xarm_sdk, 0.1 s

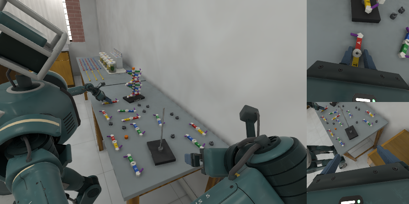R 436 -445 1133, 30 66 -69, 91 -41 0, 110. L 414 585 799, 72 0 -70, 0 -100 0, 33. Base. Camera 170 -630 1429, 42 78 -46, 89 -45 4
right.set_servo_cartesian([436.4, -444.9, 1132.9, -180.0, -46.6, 65.5])
right.set_gripper_position(850)
left.set_servo_cartesian([413.8, 584.8, 798.5, 179.7, -45.9, 0.0])
left.set_gripper_position(254)
base.move(0.0, 0.0, 0.0)

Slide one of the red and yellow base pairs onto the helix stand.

right.set_servo_cartesian([436.3, -444.8, 1132.6, -180.0, -46.6, 65.5])
left.set_servo_cartesian([413.6, 584.8, 798.6, 179.8, -45.8, 0.0])
left.set_gripper_position(115)
base.move(-0.1, 0.0, 0.0)
